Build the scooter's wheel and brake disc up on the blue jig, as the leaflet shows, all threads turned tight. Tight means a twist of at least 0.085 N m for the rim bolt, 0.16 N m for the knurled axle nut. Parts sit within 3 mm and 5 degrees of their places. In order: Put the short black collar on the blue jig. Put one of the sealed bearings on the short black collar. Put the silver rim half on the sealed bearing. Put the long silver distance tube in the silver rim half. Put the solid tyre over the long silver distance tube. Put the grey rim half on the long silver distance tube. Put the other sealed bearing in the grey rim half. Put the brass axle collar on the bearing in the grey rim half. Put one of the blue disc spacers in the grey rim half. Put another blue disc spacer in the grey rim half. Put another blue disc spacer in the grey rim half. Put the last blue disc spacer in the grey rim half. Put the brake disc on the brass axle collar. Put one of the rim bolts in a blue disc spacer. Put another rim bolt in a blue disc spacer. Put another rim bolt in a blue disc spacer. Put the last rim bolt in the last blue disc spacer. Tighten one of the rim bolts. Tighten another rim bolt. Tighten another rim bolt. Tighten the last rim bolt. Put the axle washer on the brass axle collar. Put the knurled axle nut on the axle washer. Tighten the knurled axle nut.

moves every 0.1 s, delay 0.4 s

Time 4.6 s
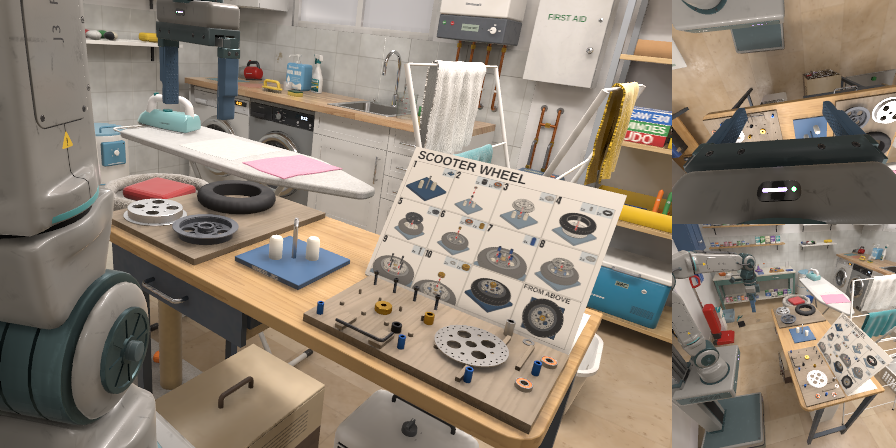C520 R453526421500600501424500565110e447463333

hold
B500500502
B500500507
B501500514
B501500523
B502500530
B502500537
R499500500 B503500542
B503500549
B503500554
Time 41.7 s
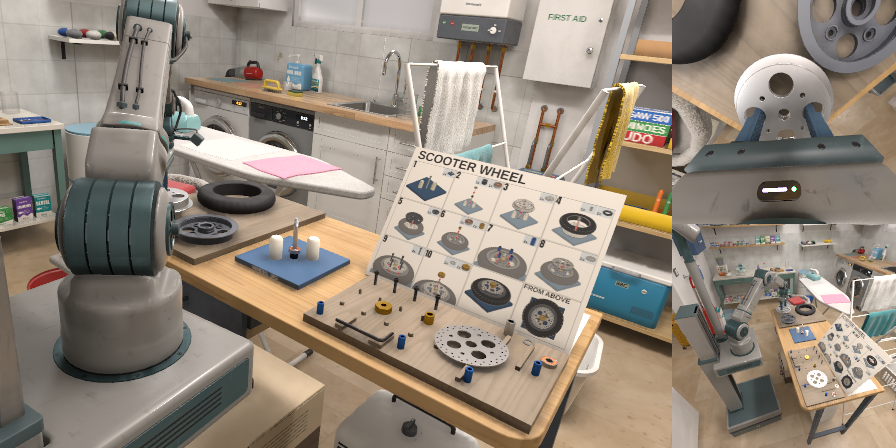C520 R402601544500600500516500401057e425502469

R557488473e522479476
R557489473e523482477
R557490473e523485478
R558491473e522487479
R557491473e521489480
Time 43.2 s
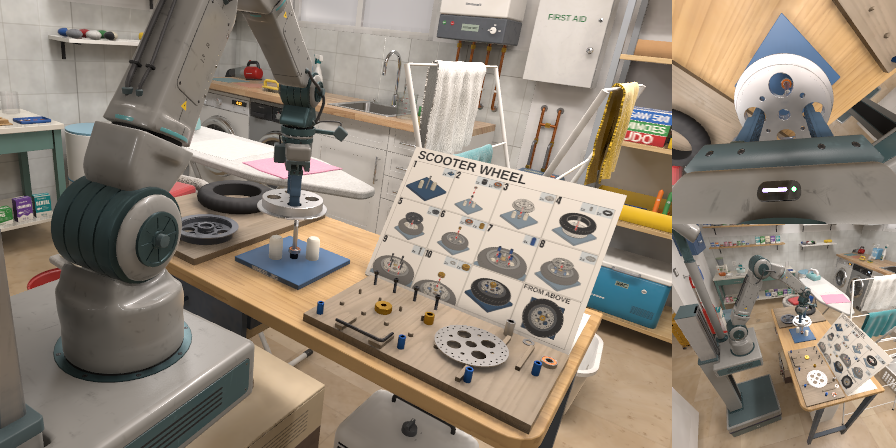C520 R483584506500600500516500401057e458476437

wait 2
R500508500500500499500
R500519501501499498500
R499530500
R500534500
R500532499
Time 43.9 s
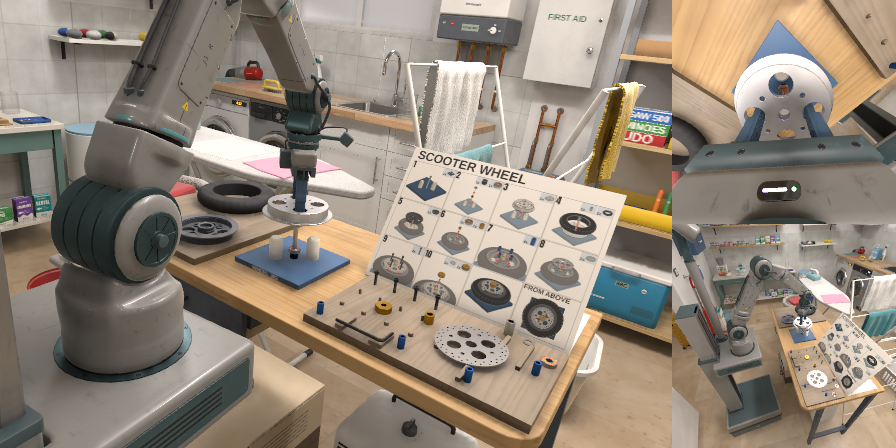C520 R485586505500600500516500401057e459477438

R500525500
R500515500
R500507500
R500503500
R500504500
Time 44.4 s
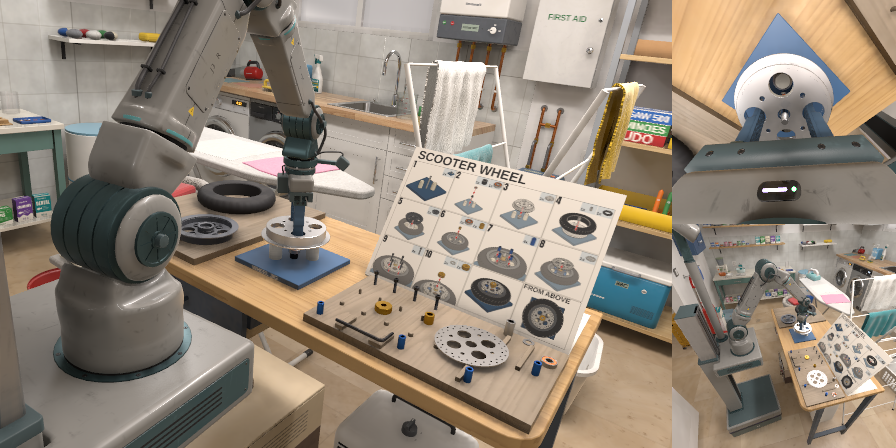C520 R485601505502600501517500401057e462482444

hold
hold
hold
R500499500
R500500500
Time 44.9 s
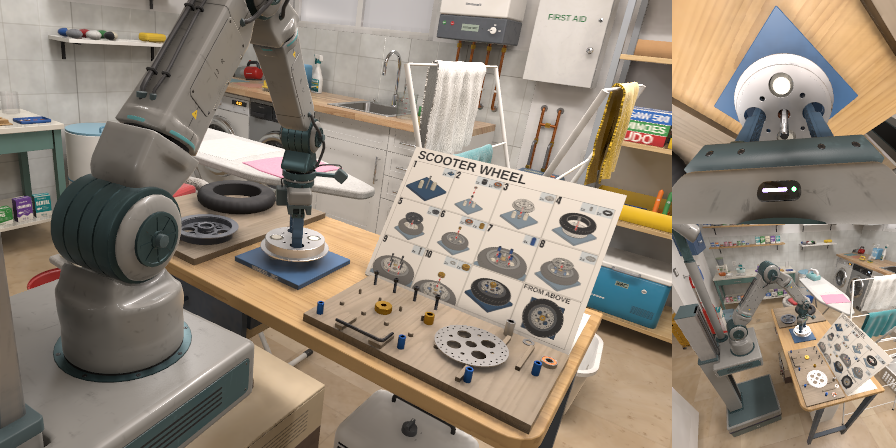C520 R485606505502600501516500401057e463484447

hold
R501500500
hold
R500500501
R500500501
R500501500500500500500
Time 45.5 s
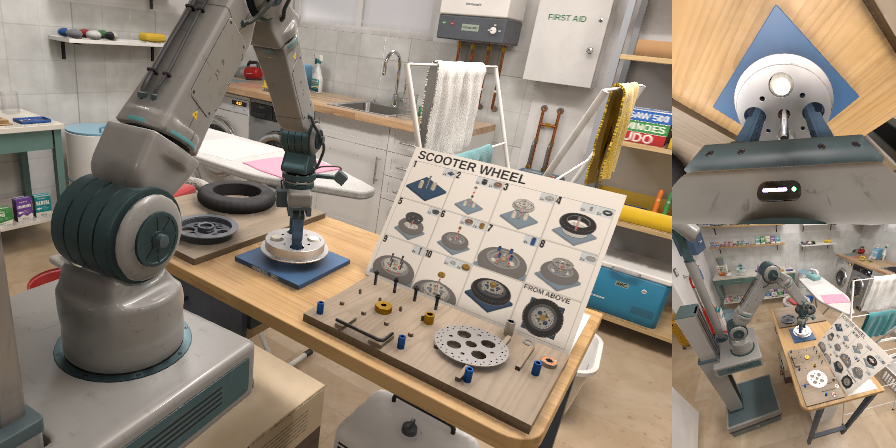C520 R485607505502600501517501401057e463484447

R500503500
R500505500
R500503500
hold
hold
R500501500500500500511
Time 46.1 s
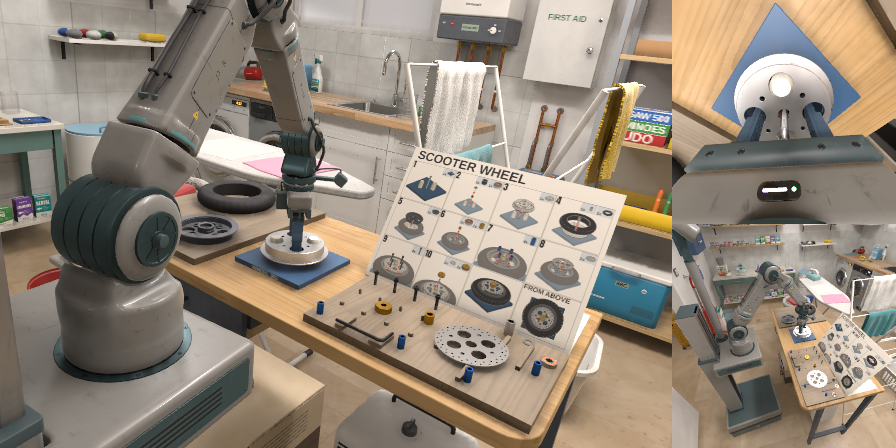C520 R485608505502600501516500401057e464485448

hold
hold
hold
hold
hold
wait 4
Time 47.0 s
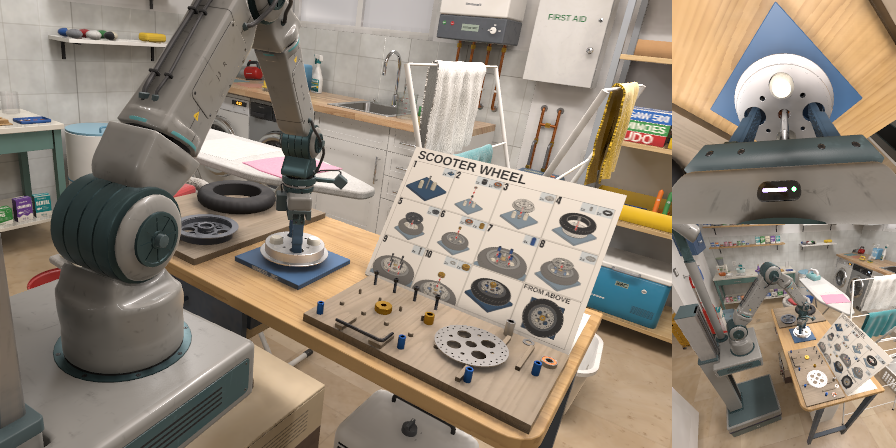C520 R485609505502600501516500401068e464485449

R500501500
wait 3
R500490500
R502479499
R510474494500503500500
R521476487500506500460
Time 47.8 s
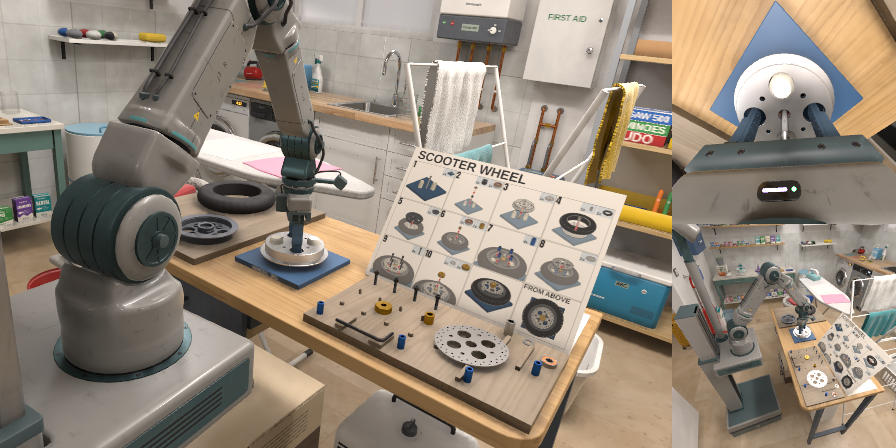C520 R485609505502600501516500401068e464485449

R537482478500509500460
R548488471500512501466e513494483
R555495466500514501500
R557499466500513500500
R557502466500513500500
